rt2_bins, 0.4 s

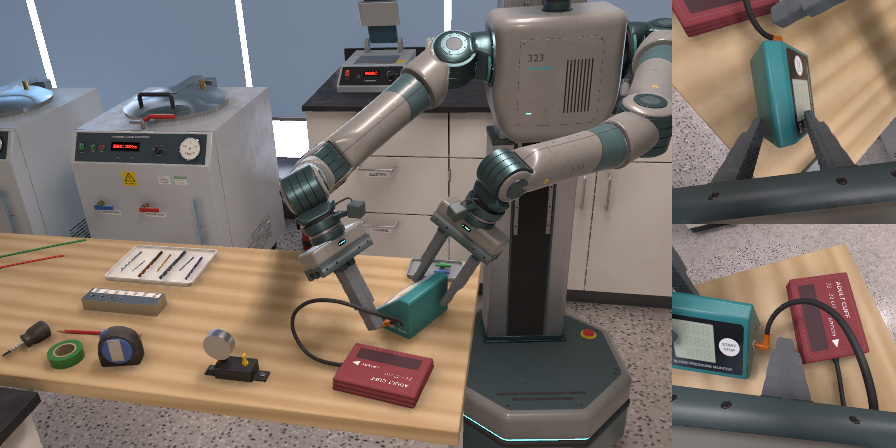R 722 -437 899, 28 41 -87, 79 -61 -4, 0. L 626 -327 906, -10 -45 -89, -57 -71 43, 57. Camera 1685 -393 1578, -89 -9 -45, -6 100 -7

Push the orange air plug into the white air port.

0 123 137 122 128 128 128 255 128 128 128 128 128 128 159
